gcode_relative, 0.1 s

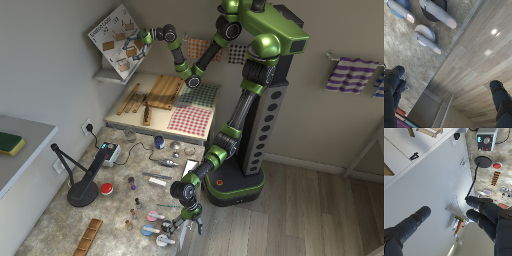R 651 -137 504, 81 41 -43, -59 63 -51, 55, tips 0 -36 146, 12 36 147, -12 36 147. L 532 686 73, 33 34 -88, -94 6 -33, 126, tips 0 75 145, 12 -74 147, -12 -74 147. Base. Camera 603 1122 1219, -15 -67 -73, -98 22 0

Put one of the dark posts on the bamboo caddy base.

T1 G91 G1 X-5.6 Y-2.9 Z-18.3 A-1.7 B3.5 C0.2 S49.1
T1 M100 (thumb) 0.0 3.8 0.0
